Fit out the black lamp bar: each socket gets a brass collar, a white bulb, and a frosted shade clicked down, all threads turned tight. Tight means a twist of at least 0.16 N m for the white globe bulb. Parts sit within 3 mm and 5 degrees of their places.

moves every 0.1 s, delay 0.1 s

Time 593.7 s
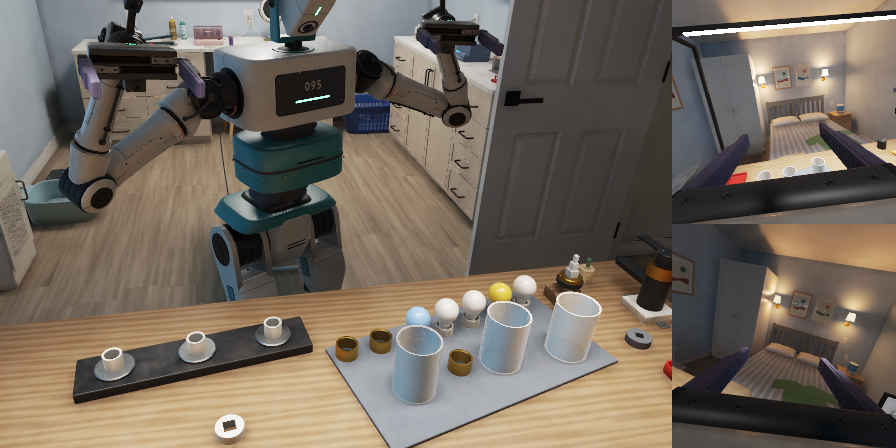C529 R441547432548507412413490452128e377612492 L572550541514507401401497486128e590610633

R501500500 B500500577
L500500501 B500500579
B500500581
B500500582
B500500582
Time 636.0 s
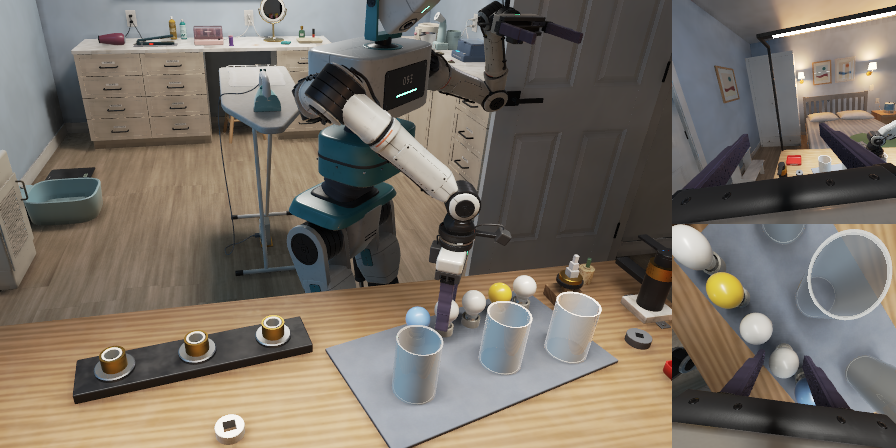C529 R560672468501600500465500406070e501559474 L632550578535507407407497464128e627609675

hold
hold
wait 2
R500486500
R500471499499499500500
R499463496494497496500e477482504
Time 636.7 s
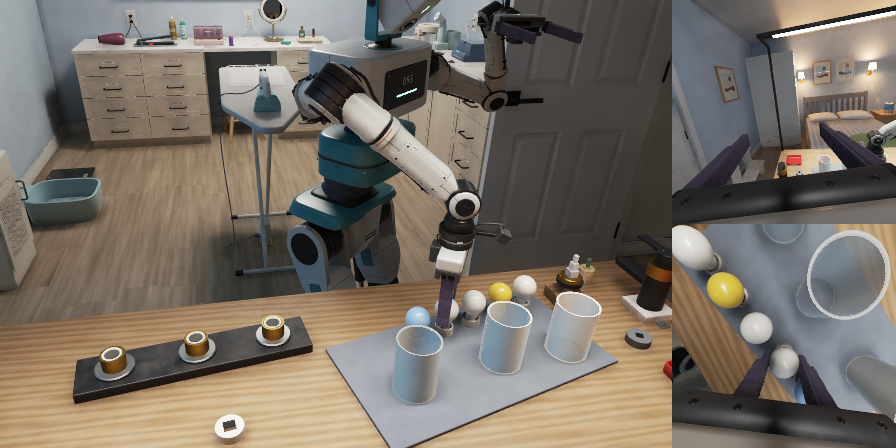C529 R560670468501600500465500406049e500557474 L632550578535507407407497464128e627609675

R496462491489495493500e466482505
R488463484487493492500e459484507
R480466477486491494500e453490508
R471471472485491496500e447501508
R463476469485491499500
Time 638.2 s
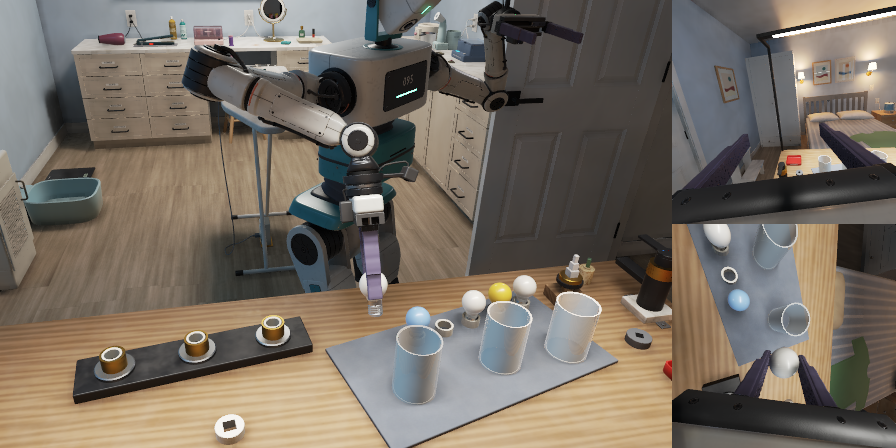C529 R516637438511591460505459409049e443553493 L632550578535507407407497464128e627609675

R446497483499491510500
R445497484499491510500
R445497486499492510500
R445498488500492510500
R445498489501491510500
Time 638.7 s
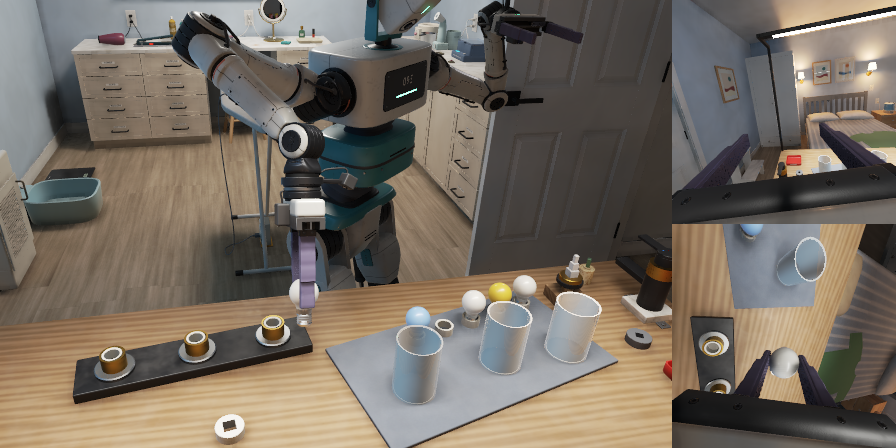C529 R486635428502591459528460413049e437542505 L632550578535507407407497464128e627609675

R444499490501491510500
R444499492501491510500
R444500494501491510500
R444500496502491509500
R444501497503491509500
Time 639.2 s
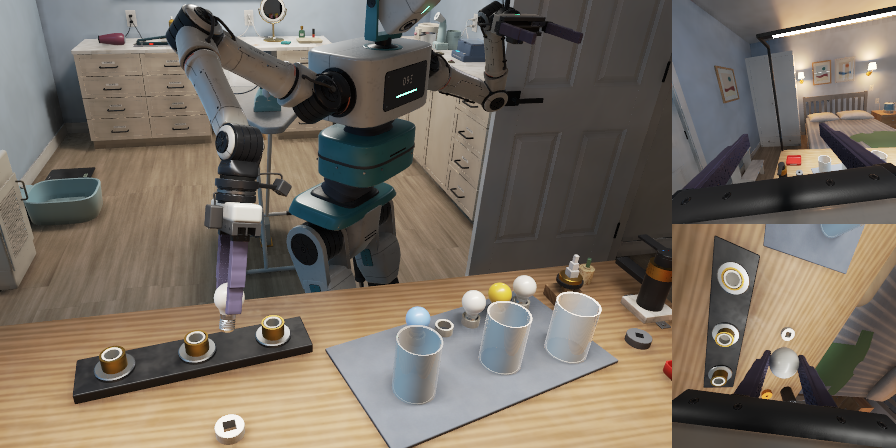C529 R455635423492591460549468419049e433541513 L632550578535507407407497464128e627609675

R444502499504491509500
R444503502506491508500
R444504505510491505500
R445506507513490503500
R449510509515490500500
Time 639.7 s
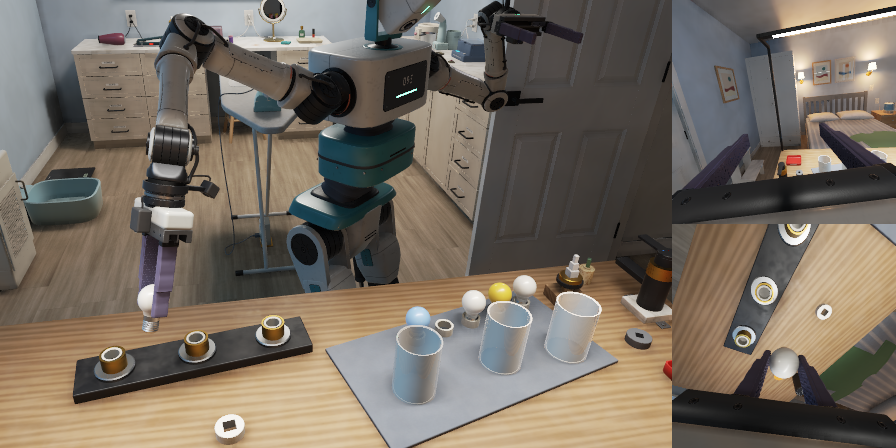C529 R423636424486594468565484426049e428547515 L632550578535507407407497465128e627609675

R454512511515491498500
R463516512514491496500
R471519512513492495500
R481520508511494495500
R492519504507497497500
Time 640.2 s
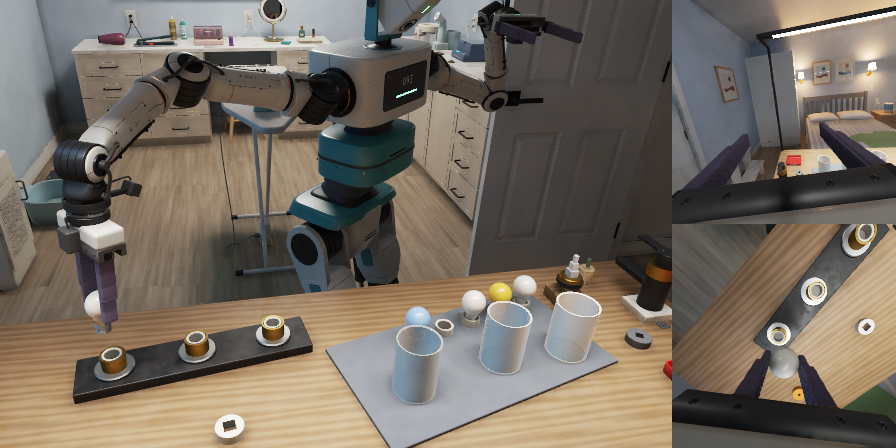C529 R401644430497600493577498436049e428563504 L632550578535507407407497465128e627609675

R498513501503499499500
hold
hold
hold
hold
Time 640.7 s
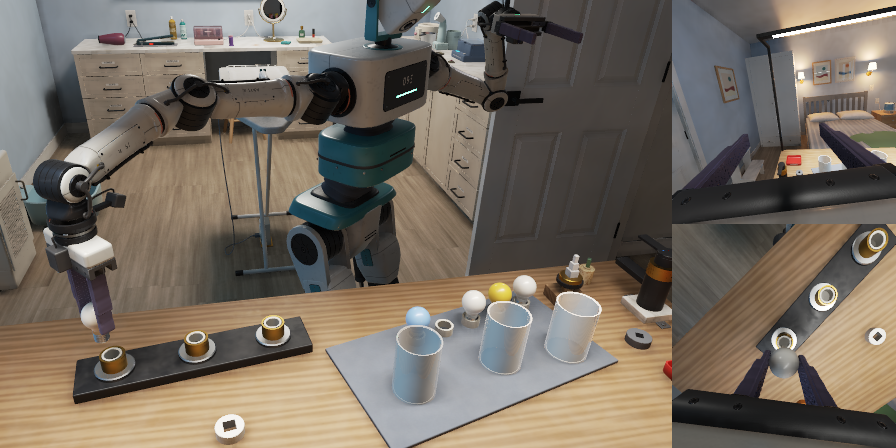C529 R399650431500600500579499439049e431570498 L632550578535507407407497464128e627609675

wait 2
R501509503500499500500
R503518505
R504520505
R502518504501500501500
R501515502
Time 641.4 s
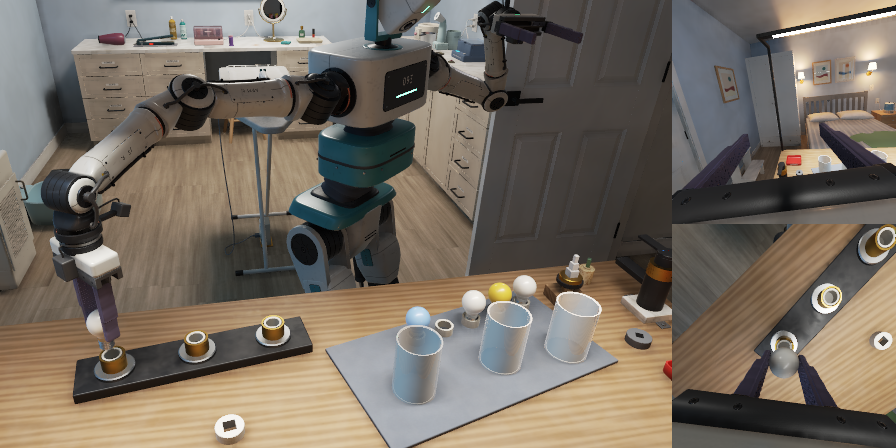C529 R400656432500600500580500439049e430570499 L632550578535507407407497464128e627609675

R501512500500500500500
R500509500
R500507500500504500500
R500505499500523500500
R500502500500543500500
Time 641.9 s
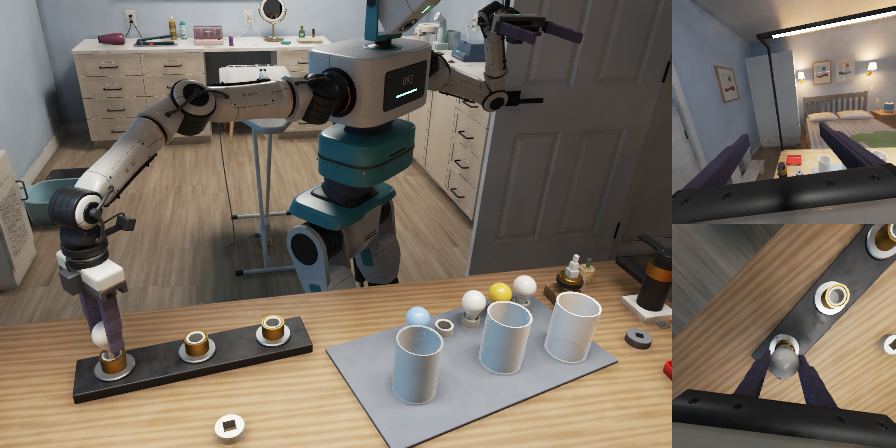C529 R400662433500600500578500437049e431573498 L632550578535507407407497464128e627609675

R500502499500553500500
R500502499500555500500
R500502499500555500500
R500502499500555500500e501499501
R500502499500555501500
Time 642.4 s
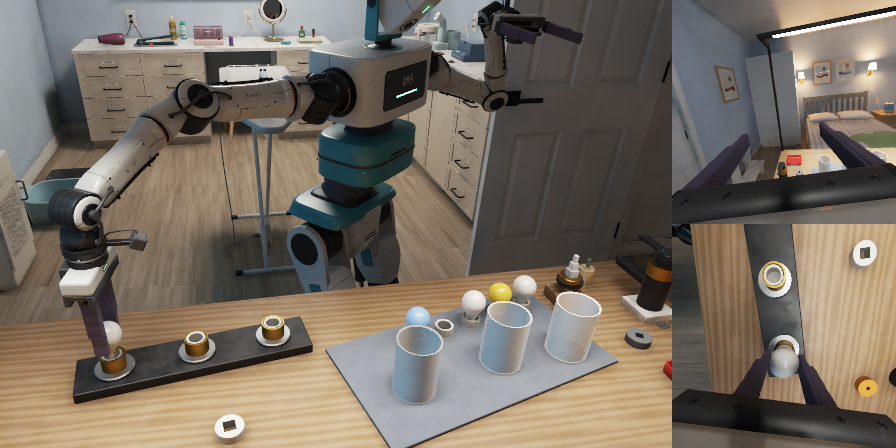C529 R400662433500600501495501400049e432572496 L632550578535507407407497464128e627609675

R500502499500555500500
R500502498499555500500
R500502498500555501500
R499502498500555501500
R499502498499555500500
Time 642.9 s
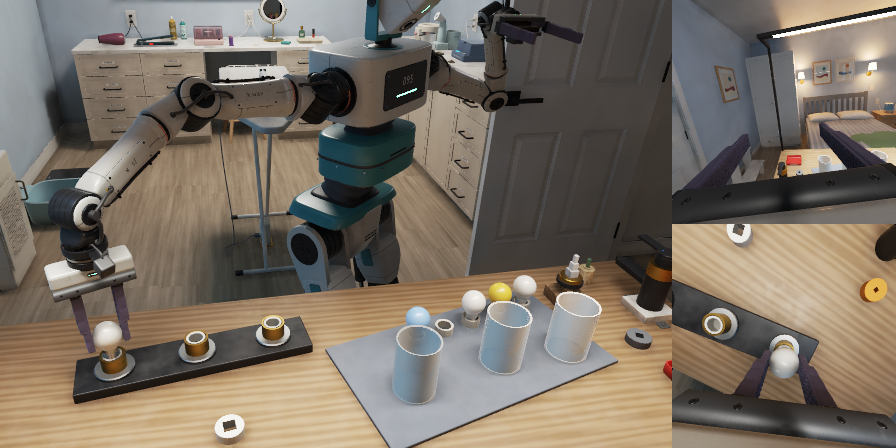C529 R400663433500600501411501454049e433570495 L632550578535507407407497464128e627609675

R499501498499556501500
R499501498500556501500
R498501498500555501500
R498501498500555501500
R498501498500555501500e502500498
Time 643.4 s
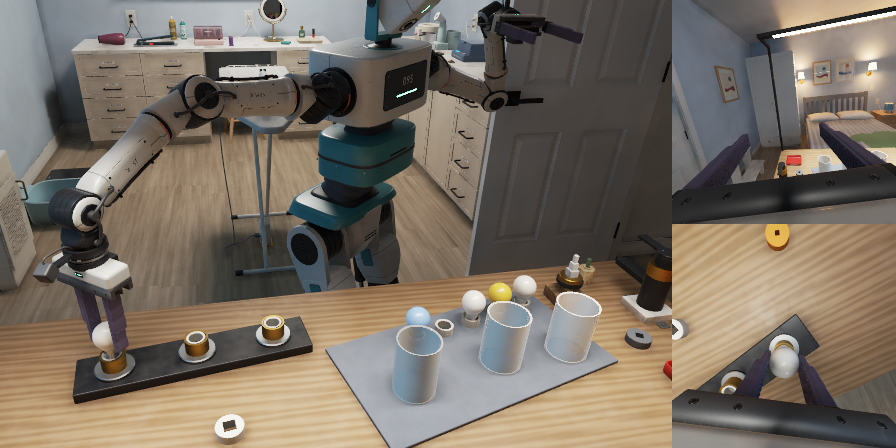C529 R401663433501600500416501554049e435569494 L632550578535507407407497464128e627609675

R498501498500555501500
R498501498500555501500
R497501498500555501500
R497501499501555501500
R497501499501555501500
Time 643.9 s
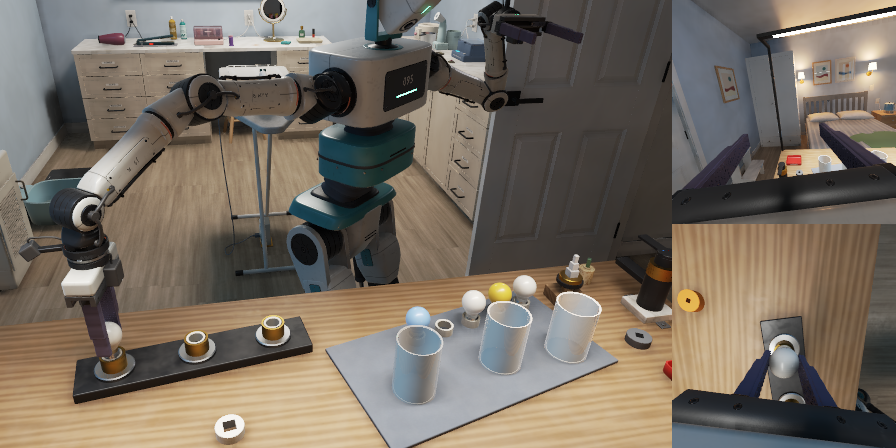C529 R401663433501600499504501600049e437568493 L632550578535507407407497464128e627609675

R497501499501555501500
R498501499501555501500
R498501500500555500500
R498501500500556500500
R498501500501556500500e503502499
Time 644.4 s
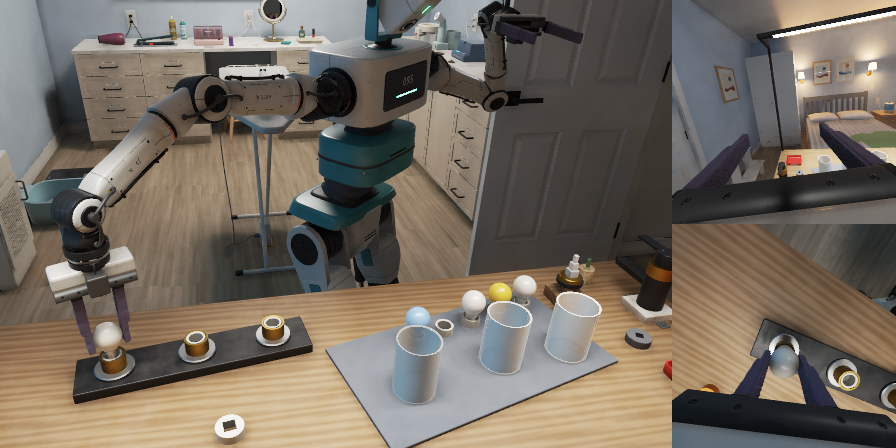C529 R401663433500600499588500547049e439567491 L632550578535507407407497464128e627609675

R498501500501551500500
R499501500500531500500
R499501500500511500500
hold
hold
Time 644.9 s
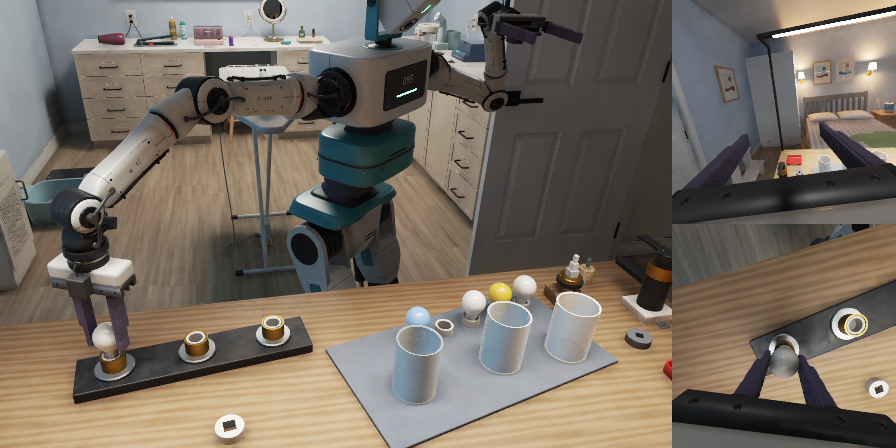C529 R401663433500600500598500479049e440567490 L632550578535507407407497464128e627609675

R499501500500500500510
R499501500500500500509
hold
hold
R500500500500496500500
R500499500500477500500
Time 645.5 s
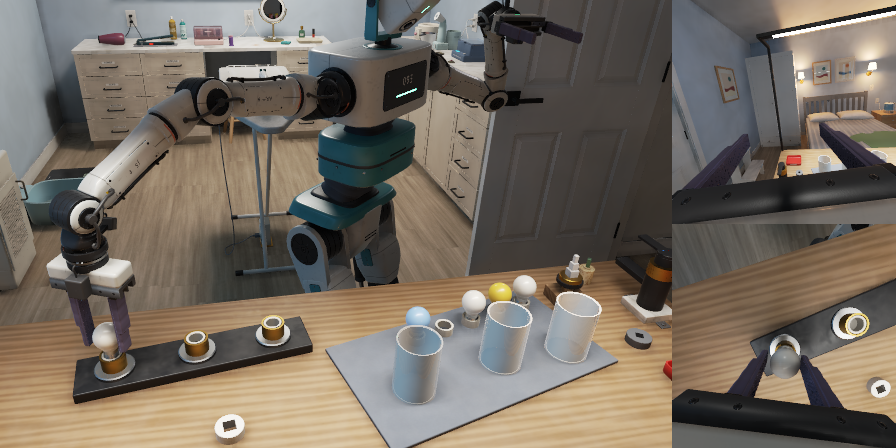C529 R400664433500600500598500478059e440567490 L632550578535507407407497464128e627609675

R500500500500457500500
R500500500500448500500
R500500500500446500500
R500500500500446500500
R500500500500446500500
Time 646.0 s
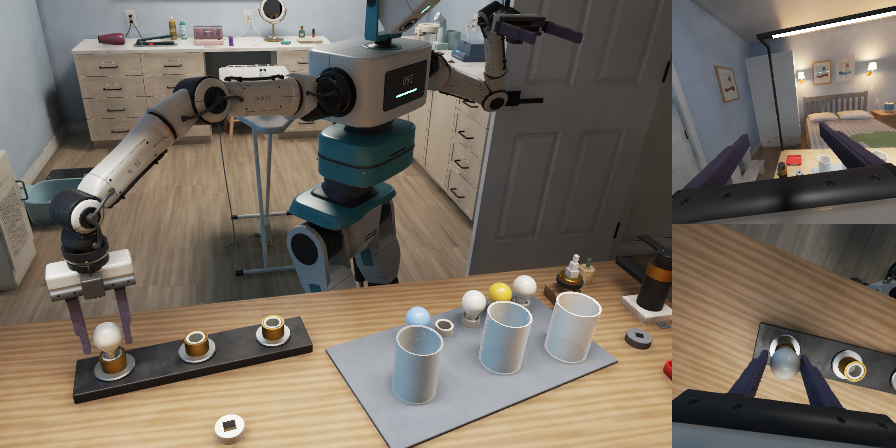C529 R400663433500600500586500551058e439567491 L632550578535507407407497464128e627609675

R500500499500446500500
R500500500500446500500
R500500500500446500500
R500500500500446500500e494503505
R500500500500446500500
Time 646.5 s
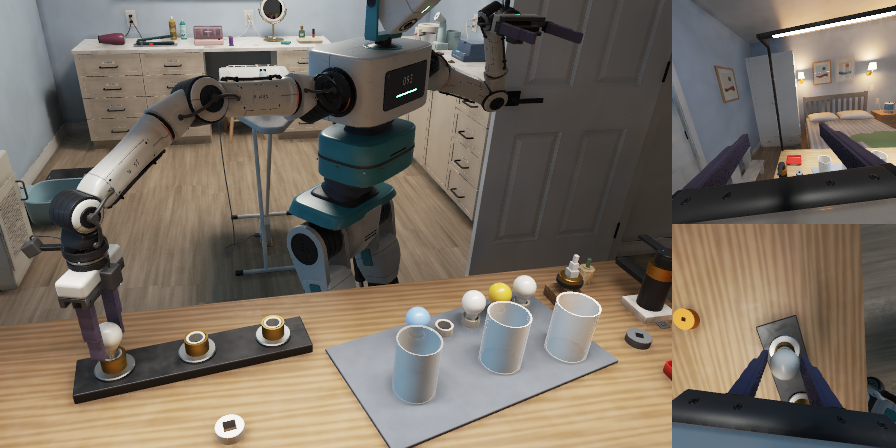C529 R400663433500600500500500600058e437568492 L632550578535507407407497464128e627609675

R500500500500446500500
R499500500500446500500
R500500500500446500500
R500500500500446500500
R500500500500446500500
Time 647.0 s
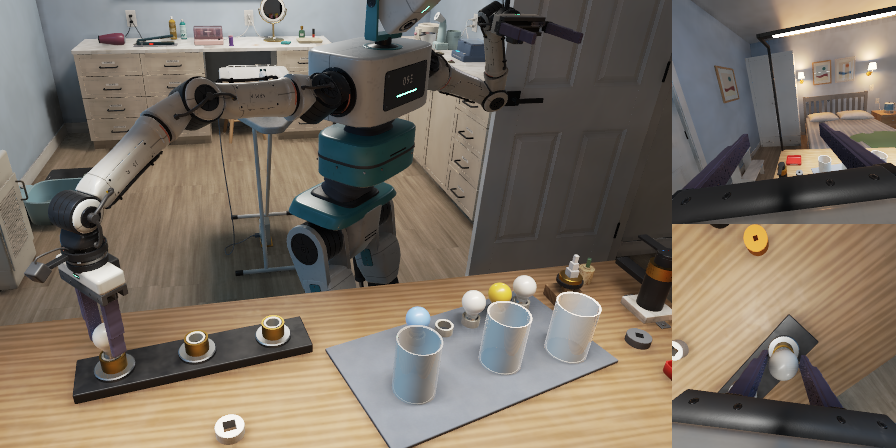C529 R400663433500600500414500551058e435569494 L632550578535507407407497464128e627609675

R500500500500446500500
R500500500500446500500
R500500500500446500500
R500500500500446500500
R501500500500446500500
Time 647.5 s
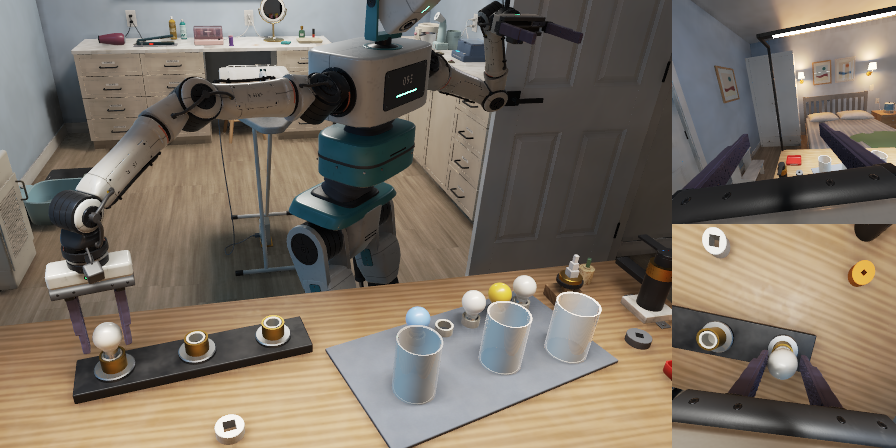C529 R400663433500600500412500452058e434570495 L632550578535507407407497464128e627609675

R500500500501450500500
R500500500501469500500
R501500500500489499500
hold
R499500500500501500486
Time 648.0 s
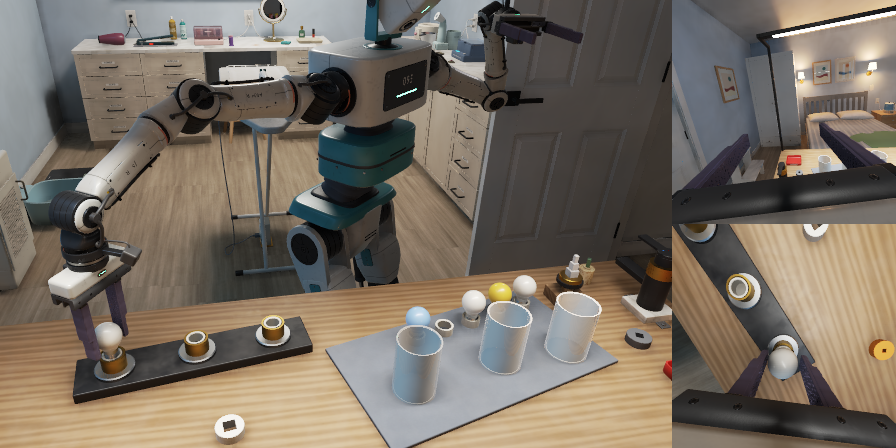C529 R400663433500600500463500407058e433571496 L632550578535507407407497464128e627609675

hold
hold
hold
hold
hold
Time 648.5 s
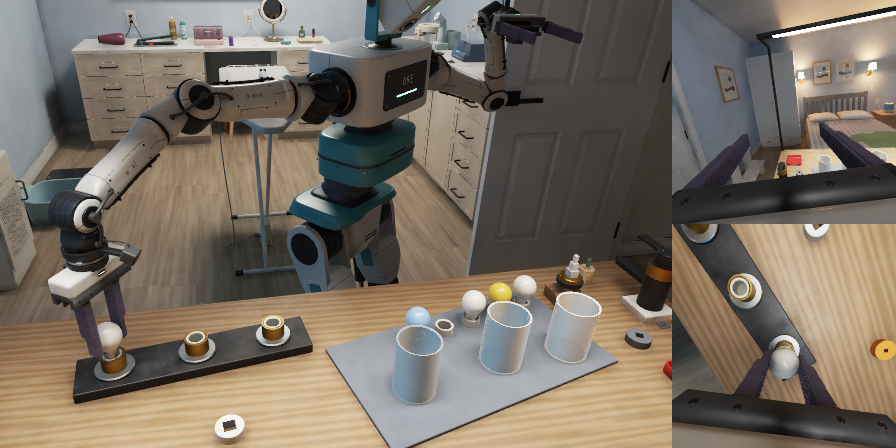C529 R400663433501600501462501407048e433572496 L632550578535507407407497464128e627609675

R500500498499504501500
R500500498499523501500e498499502
R500500498499543500500
R499500498499552500500
R499500498499555501500
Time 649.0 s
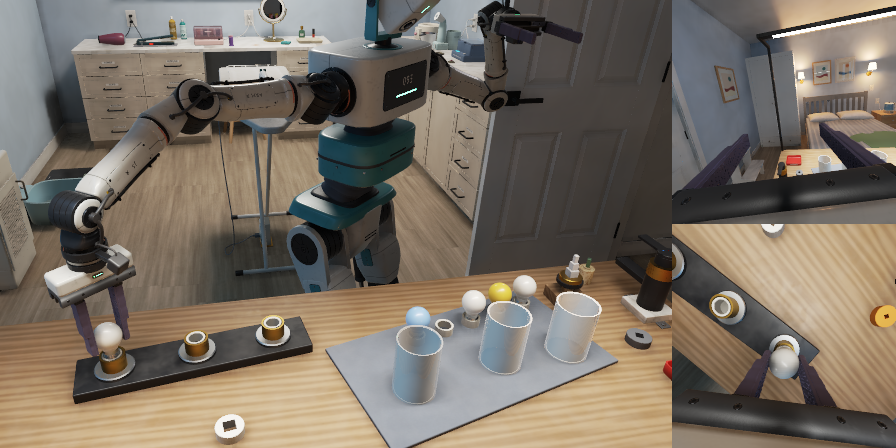C529 R400664433501600501427501432048e433572496 L632550578535507407407497464128e627609675

R499500498499555501500
R499500498499555501500
R499500498499555501500
R499500498500555501500
R498500498500555501500
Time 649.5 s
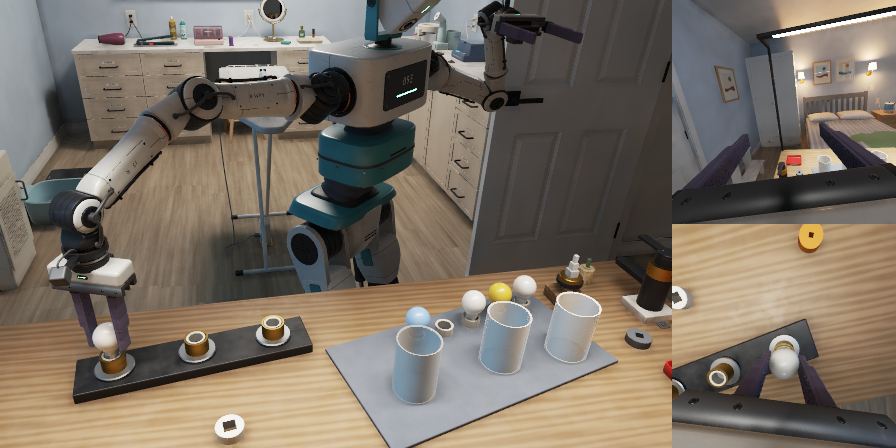C529 R401664433501600500404501528048e434570494 L632550578535507407407497464128e627609675

R498500498500555501500
R498500498500555501500
R498500498500555502500
R498500498500555502500e501498499
R498500499500555501500
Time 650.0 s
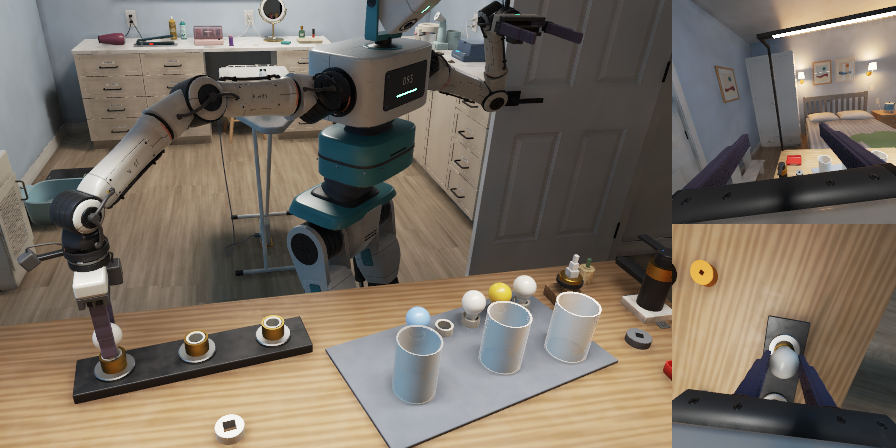C529 R401664433501600500475501597048e436568493 L632550578535507407407497464128e627609675

R498500499500555500500
R498500499500555500500
R498500499501555501500
R498500499501555501500
R498500500500555500500
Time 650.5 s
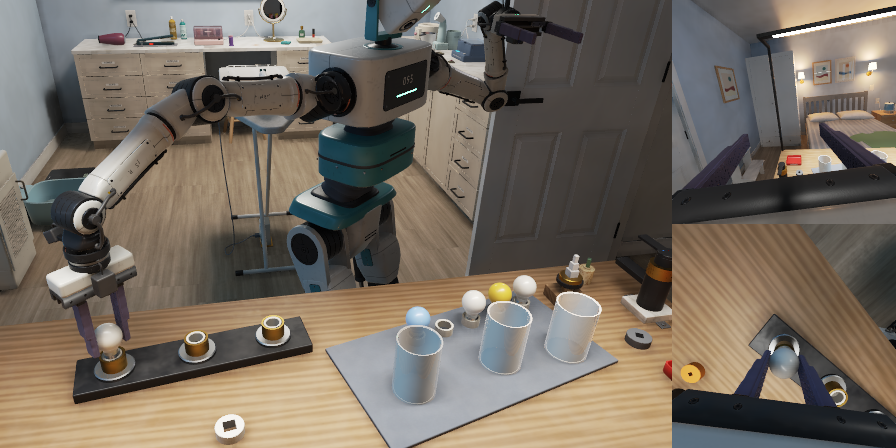C529 R401664433500600500571500571048e438568492 L632550578535507407407497464128e627609675

R498500500500554500500
R498500500500554500500
R498500500500551500500
R499499500500532500500
R499499500500512500500
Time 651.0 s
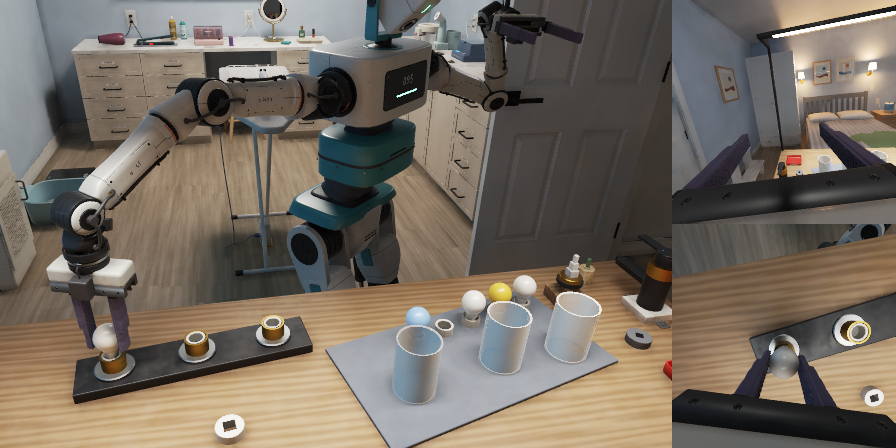C529 R401664433500600500599500483048e440567490 L632550578535507407407497464128e627609675

hold
hold
R499499500500500500510
hold
hold
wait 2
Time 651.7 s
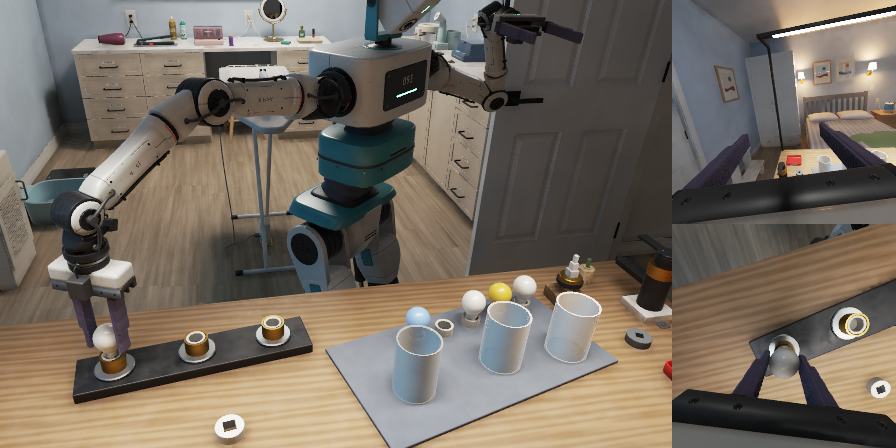C529 R400664433500600500598500478058e440567489 L632550578535507407407497464128e627609675

hold
R500501500500496500500
R500501500500477500500
R500500500500457500500
R500500500500448500500
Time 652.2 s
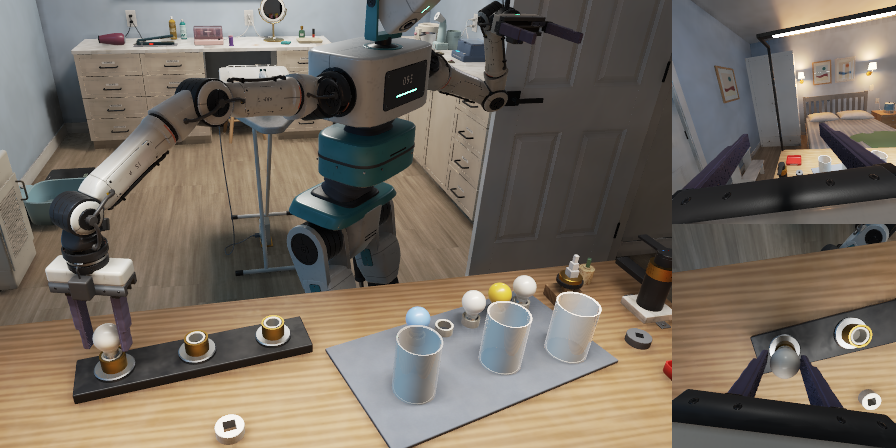C529 R400664433500600500600500502058e440567490 L632550578535507407407497464128e627609675

R500500500500446500500e494502505
R500500500500446500500
R500500500500446500500
R500500500500446501500
R500500500500446500500
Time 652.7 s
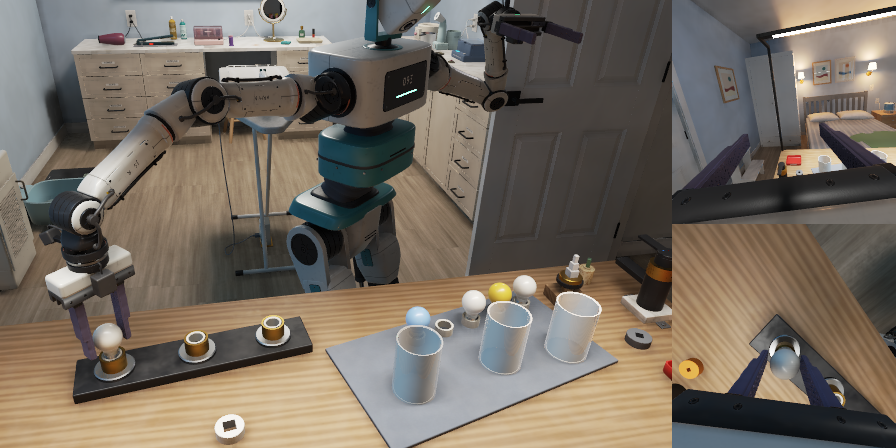C529 R400664433500600500550500587058e438568492 L632550578535507407407497464128e627609675

R500500500500446500500
R500500500500446500500
R500500500500446500500
R500500500500446500500
R500500500500446500500
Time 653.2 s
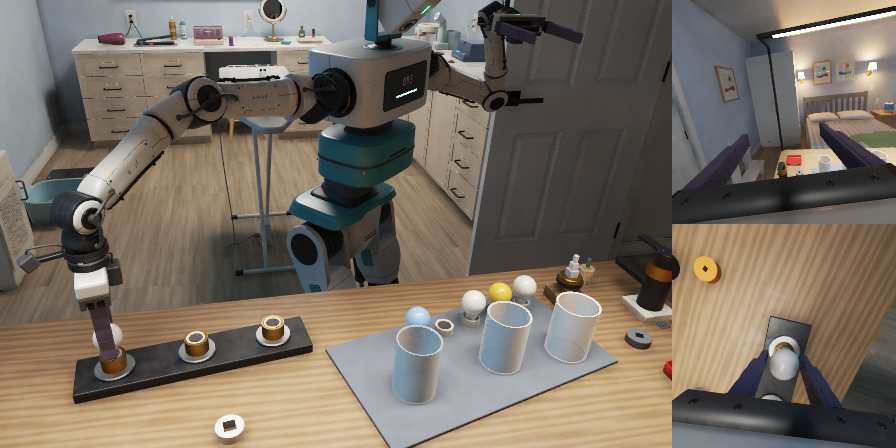C529 R400664433500600500451500587058e436569493 L632550578535507407407497464128e627609675

R500500500500446500500
R500499499500446500500
R500499500500446500500
R500500500500446500500
R500500500500446500500e494505504
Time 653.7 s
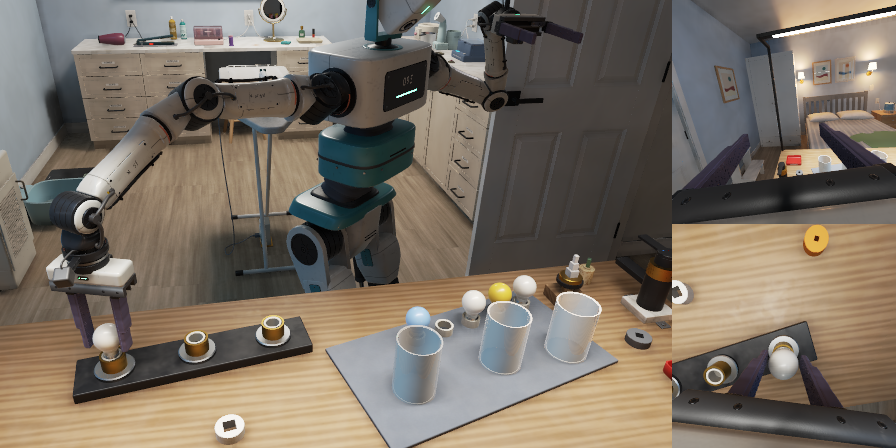C529 R400664433500600500400500502058e435570494 L632550578535507407407497464128e627609675

R500500500500446500500
R500500500500446500500
R500501500501446500500
R500501500501450500500
R500500500500469500500
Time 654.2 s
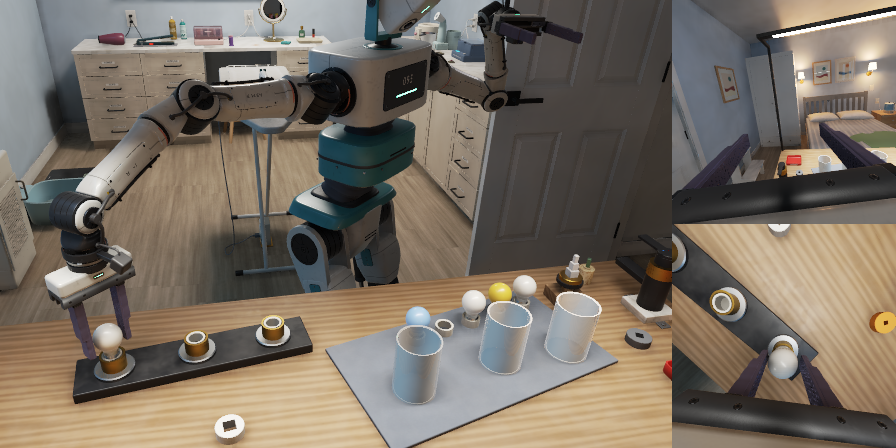C529 R400664433500600500446500416058e433572496 L632550578535507407407497464128e627609675

hold
hold
R500500500500500500485
hold
hold
R500500500
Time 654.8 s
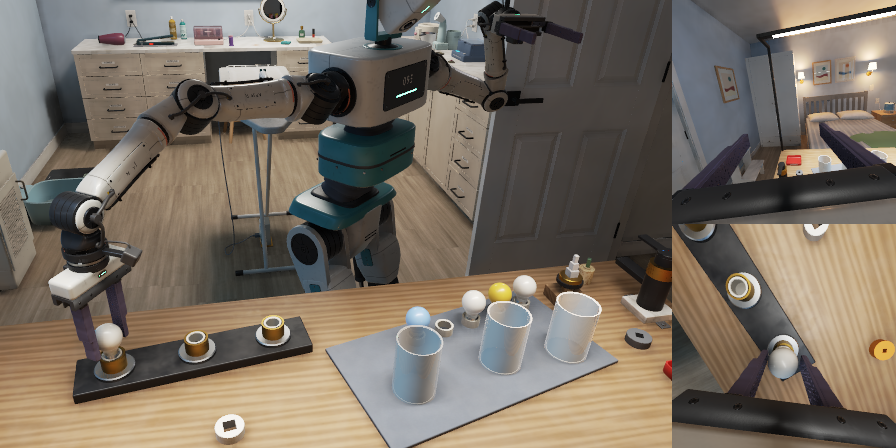C529 R400664433500600500463500407050e432572496 L632550578535507407407497464128e627609675

hold
hold
R500500499500504500500
R500500499500523500500
R500500499500544500500
R500500498500553500500
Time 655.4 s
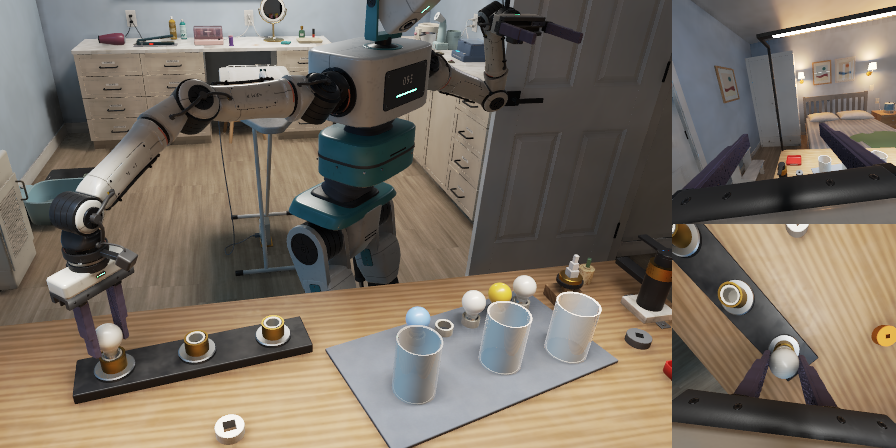C529 R400664433500600501442501419049e433572496 L632550578535507407407497464128e627609675

R499500498499554500500
R499500498499555500500
R499500498500555500500
R499500498500555501500
R499500498499555501500
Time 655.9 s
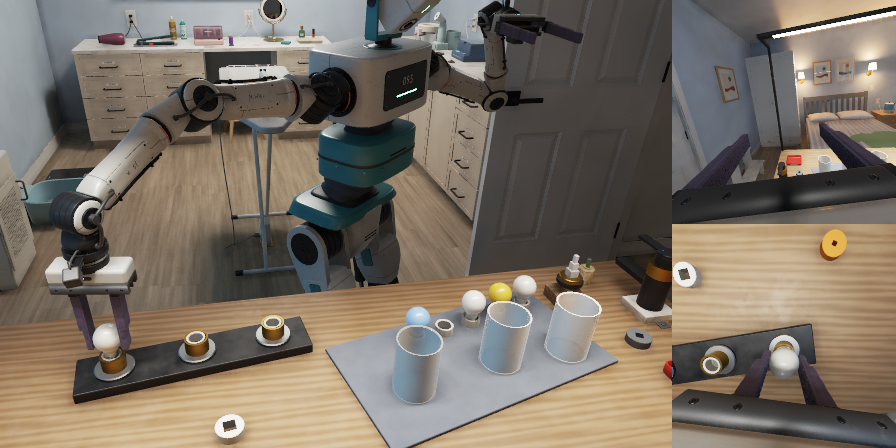C529 R401664433501600501400501508049e434571494 L632550578535507407407497464128e627609675

R499500498499555501500
R498500498500555501500e502500499
R498500498500555501500
R498500498500555501500
R498500499500555501500
